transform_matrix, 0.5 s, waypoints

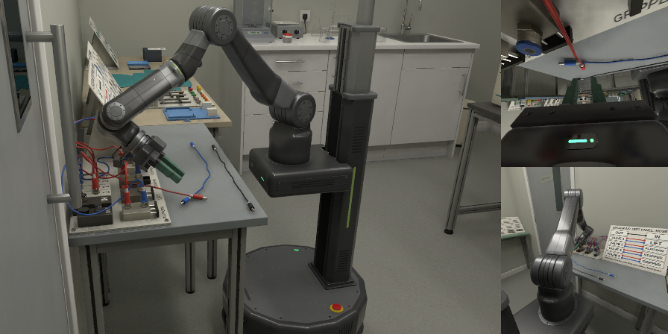R 484 272 65, -72 28 -63, -36 -93 1, 23. Base. Camera 650 1490 590, -27 -89 -38, -96 28 4
matrix: 0.587 -0.363 -0.723 0.484 -0.235 -0.932 0.276 0.272 -0.774 0.008 -0.633 0.065; gripper: 0.023
base: 0.000 0.000 0.000

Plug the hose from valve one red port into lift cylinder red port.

matrix: 0.649 -0.316 -0.692 0.439 -0.223 -0.949 0.224 0.292 -0.727 0.009 -0.686 0.019
